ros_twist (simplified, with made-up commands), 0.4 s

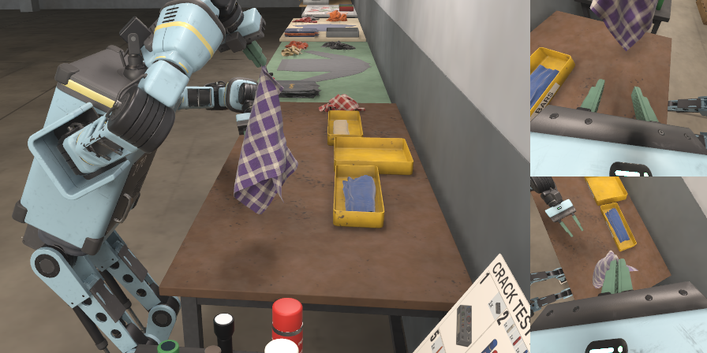R 460 -147 486, 41 52 -74, 91 -24 34, 2. L 416 130 181, 21 -79 -58, -98 -17 -13, 49. Base. Camera 633 -1402 701, -12 92 -37, 99 12 -1

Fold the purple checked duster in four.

right_twist: {linear: {x: 0.000, y: 0.000, z: 0.000}, angular: {x: 0.00, y: 0.00, z: 0.00}}
right_gripper: {position: 0.000}
left_twist: {linear: {x: 0.000, y: 0.000, z: 0.000}, angular: {x: 0.00, y: 0.00, z: 0.00}}
left_gripper: {position: 0.049}
cmd_vel: {linear: {x: 0.000, y: 0.000}, angular: {z: 0.000}}
